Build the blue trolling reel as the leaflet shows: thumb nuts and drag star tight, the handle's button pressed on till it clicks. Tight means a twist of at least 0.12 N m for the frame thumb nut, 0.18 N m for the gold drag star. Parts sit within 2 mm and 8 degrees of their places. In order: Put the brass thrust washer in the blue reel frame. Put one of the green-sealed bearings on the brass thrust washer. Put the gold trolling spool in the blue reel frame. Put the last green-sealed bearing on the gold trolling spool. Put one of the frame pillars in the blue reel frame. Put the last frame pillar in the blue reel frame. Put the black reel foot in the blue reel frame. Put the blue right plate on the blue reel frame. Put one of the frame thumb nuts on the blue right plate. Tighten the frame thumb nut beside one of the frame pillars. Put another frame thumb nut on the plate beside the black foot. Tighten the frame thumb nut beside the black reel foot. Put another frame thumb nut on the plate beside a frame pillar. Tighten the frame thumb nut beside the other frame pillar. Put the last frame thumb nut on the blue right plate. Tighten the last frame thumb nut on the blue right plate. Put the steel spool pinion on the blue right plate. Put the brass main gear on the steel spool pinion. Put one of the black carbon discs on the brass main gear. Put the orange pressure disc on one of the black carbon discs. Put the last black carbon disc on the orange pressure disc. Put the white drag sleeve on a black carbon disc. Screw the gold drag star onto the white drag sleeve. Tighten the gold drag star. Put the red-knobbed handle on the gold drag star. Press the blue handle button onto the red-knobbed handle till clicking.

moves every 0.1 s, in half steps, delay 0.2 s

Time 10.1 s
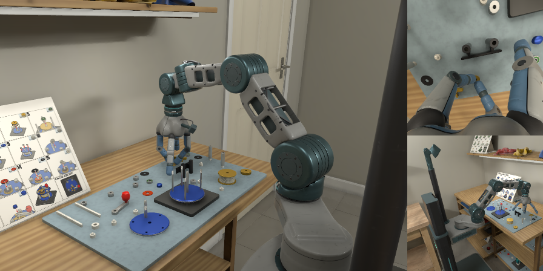C518 R477612531500600500400500503002t500489658i607500651m500510658r393500651e527530481

R512442449i496500502r504500502e530468465
R517434436i500500499r503500501e538460456
R519430427e542458449
R520432423i499500500r503500501
R521446417i496500502
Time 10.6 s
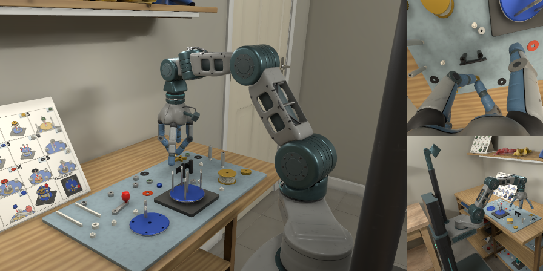C518 R480597520499600500400499503002t500489658i601500654m500510658r401500655e535521471

R521466407
R524482399
R526490397
R524492399
R524494403
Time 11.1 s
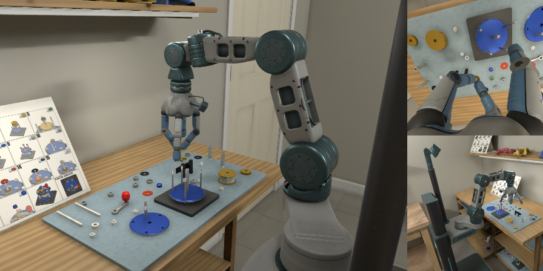C518 R486586496499600501400499503002t500489657i598500656m500510658r403500656e549512457

R519504420
R512522447
R506532472
R503530490
R501518498
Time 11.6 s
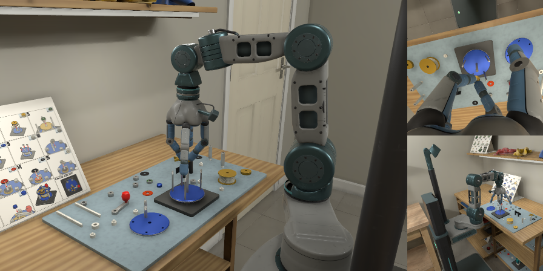C518 R491587477499600501400499503002t500489657i598500656m500510658r403500656e557510450

R500508500
hold
hold
hold
hold
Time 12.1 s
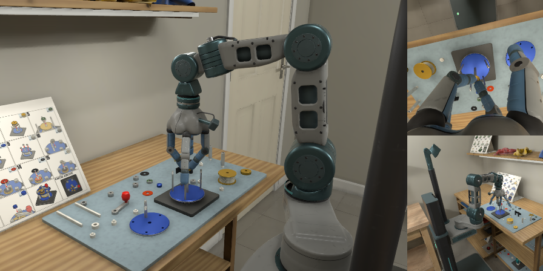C518 R491592475500600500400500503002t500489657i598500656m500510658r403500656e557510450

R500502500
R500506500
R501510498
R501510498
R500508500
R499506502
R500504500
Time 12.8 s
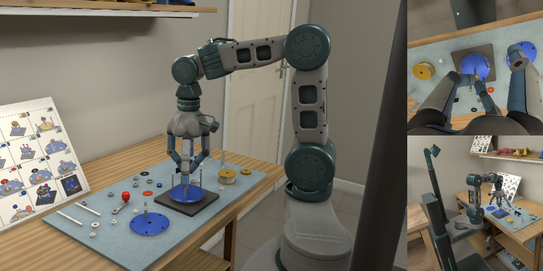C518 R491593475500600500400500503002t500489657i598500656m500510658r403500656e557510451

hold
hold
hold
hold
hold
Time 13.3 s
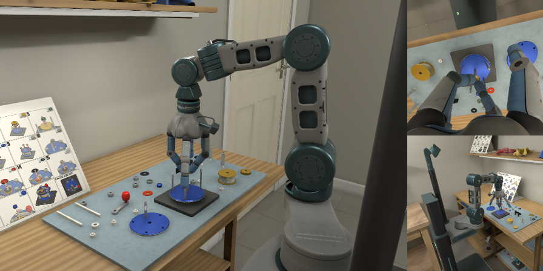C518 R491594475500600500400500503002t500489657i598500656m500511658r403500656e556510451

hold
R500502500t500507496i507500497m500489493r493500497
Rt500500498i517500490m500498497r485500492
Rt500495500i520500487m500505499r480500488
Rt500494500i516500489m500506500
Rt500494501i513500490m500507501r487500490
Rt500497501i508500493m500503501r491500493
Rt500499500r493500494
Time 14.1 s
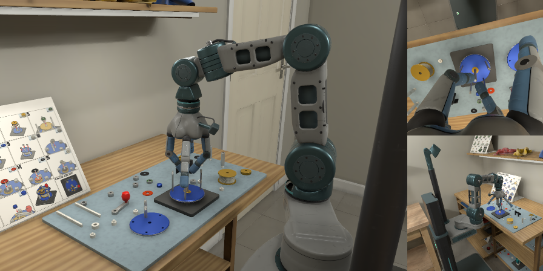C518 R491594475500600500400500503011t500485657i618500644m500515657r384500645e556510451

hold
Rt500501500
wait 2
R496478502
R490460507500498500500t500494500m500506500
R468462526500494500500t500492500m500508500
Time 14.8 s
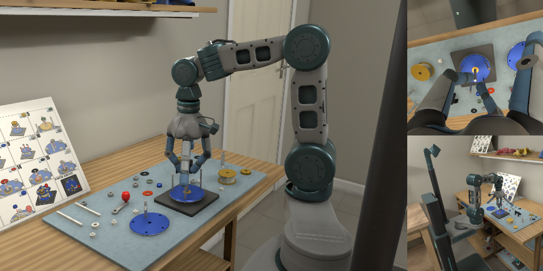C518 R491594475500600500400500503014t500484658i624500639m500516658r376500638e556510451

R446480547501490498500
R428498561501488498500
R423512565500488500500
R427530563502488501500e421532544
R432546559502488501500
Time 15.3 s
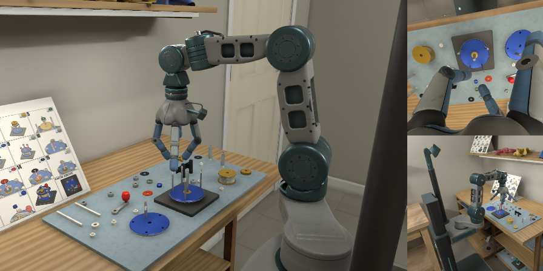C518 R481588484500600500400500497029t500476658i624500638m500524658r376500638e546512455

R437554555502488501500
R442554549502490501500
R460552535502494501500
R480548517
R492538507503498502500
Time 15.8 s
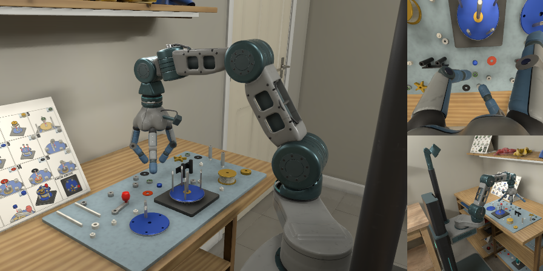C518 R463599499501600499401501486030t500476658i624500638m500524658r376500638e526521465

R497526500
R500512500
R500504500
hold
hold
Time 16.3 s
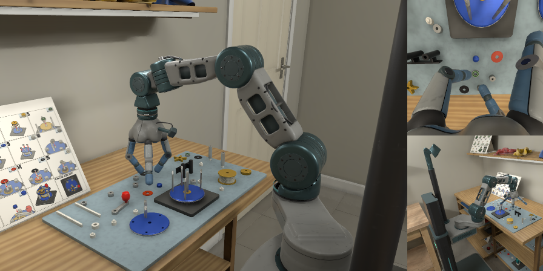C518 R461607501500600500401500485030t500476658i624500638m500524658r376500638e522524467

hold
R501518498
R502534497
R502536497
R501526498
R500514500
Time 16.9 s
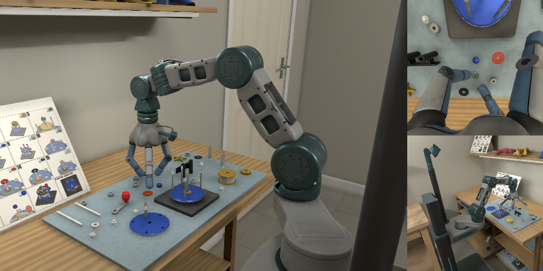C518 R461611501500600500401500485030t500476658i624500638m500524658r376500638e521525468

hold
hold
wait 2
Rt500505500m500494500
hold
Rt500505500
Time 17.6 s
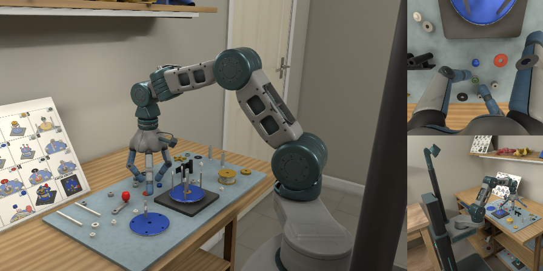C518 R461614501500600500401500485029t500476658i624500638m500524658r376500638e521525468

Rt500506500m500494500
Rt500505500m500494500
Rt500506500m500494500
Rt500506500m500494500
Rt500503498m500495497
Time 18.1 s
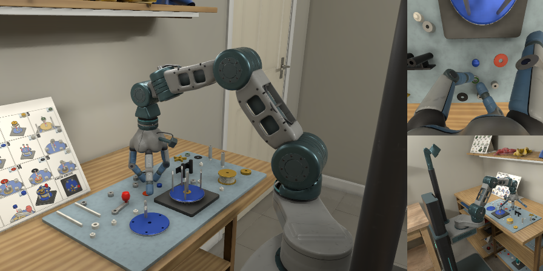C518 R461614501500600500401500485012t500484658i624500638m500516658r376500638e521525468

Rt500505497i498500502m500491495r502500502
Rt500507497i497500503m500489495r504500503
Rt500506498i496500504m500490496r505500504
Rt500506498i495500504m500491496r505500504
Rt500506497i496500504m500489495r507500505
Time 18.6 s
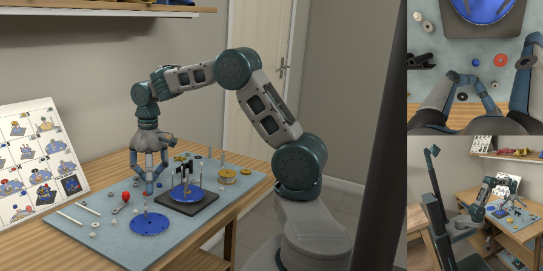C518 R461614501500600501401500485001t500490656i622500640m500510656r378500640e521525468

Rt500507496i496500503m500488494r507500505
Rt500508496i494500504m500487493r507500505
R500502500t500509495m500486492r505500504
R500498500t500510495i493500505m500485491r505500504
R500492500t500510494i493500505m500484490r506500504
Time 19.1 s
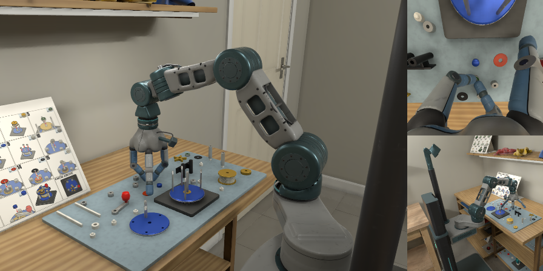C518 R461614501500600501401500485001t500490657i615500646m500509657r387500647e521525468

R500486500t500511493i493500505m500483489r507500504
R501480498t500512493i494500504m500482488r506500504
R502472497t500513493m500480488r507500504
R508464493
R524454481
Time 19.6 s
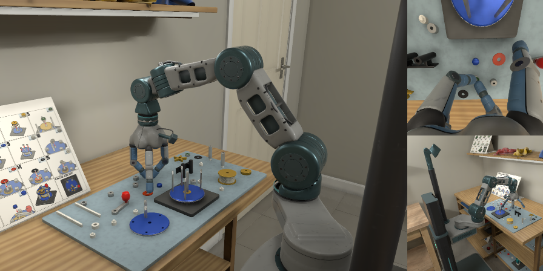C518 R461610500500600501401500485001t500490656i605500653m500510657r396500653e522524467

R539446467
R553436455i499500501m500480487r503500501
R561432448497500500500
R566432444
R567436442i504500498r501500501
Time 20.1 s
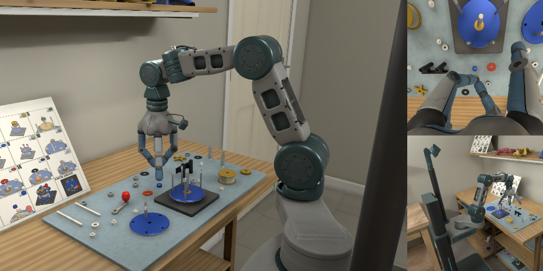C518 R470597493499600501401499485001t500491656i604500653m500510657r401500655e532518462

R569452439i506500496
R569474439
R556502454
R534522470
R515530486
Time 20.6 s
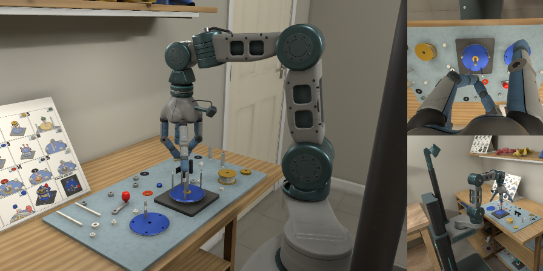C518 R488585478499600500401499485001t500491656i609500650m500510657r402500656e553511452

R506524495
R503514500
hold
hold
hold
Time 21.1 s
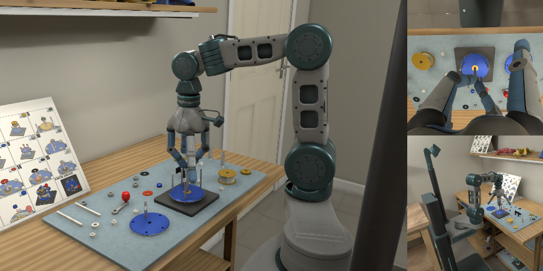C518 R491591475499600500401499485001t500491656i609500650m500510657r402500656e557510450

hold
R500502500
R500506500501502498500
R500508500
R498510499
R500510500
R500508500
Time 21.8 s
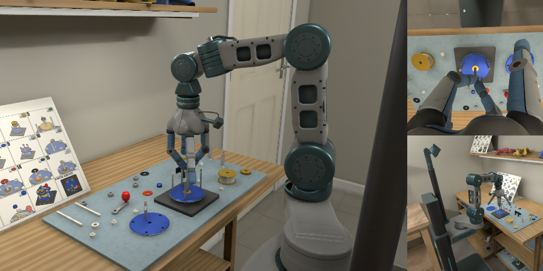C518 R491592475500600500401500486001t500491656i609500650m500510657r402500656e557510450

hold
hold
hold
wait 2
R500504500
R500508500t500512493r499500499
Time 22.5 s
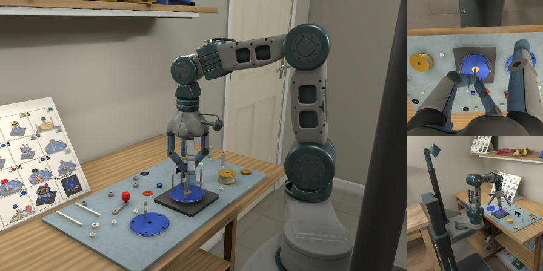C518 R491593475500600500401500486001t500491656i609500650m500510657r402500656e556510451

Rt500508495i504500497m500486491r493500496
Rt500500499i510500493m500497497r482500489
Rt500494501i509500493m500505500r482500489
Rt500493501i506500495m500506500r486500490
Ri505500495m500507501r488500490
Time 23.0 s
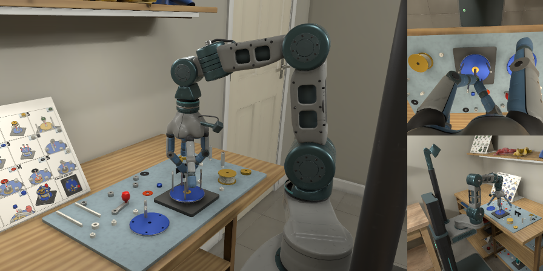C518 R491594475500600500401500486002t500489656i616500645m500510656r389500648e556510451

Rt500498501i506500494m500504501r491500492
hold
hold
R503480502
R508462509500502500500t500494500m500505500
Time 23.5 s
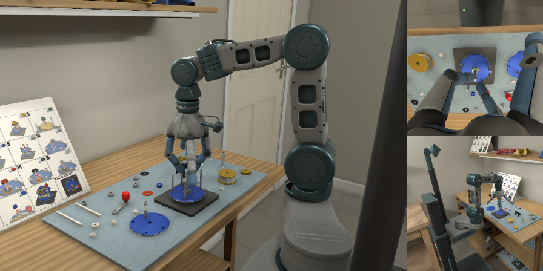C518 R491594475500600500401500486014t500484658i623500639m500516657r377500638e556510451

R528462530500512500500t500482500i500500501m500517500
R551478552500520500500t500479499m500526500
R565496567500526500500t500479500i501500500
R570508571500528500500m500514500
R570520571500528500500t500493500e526506512
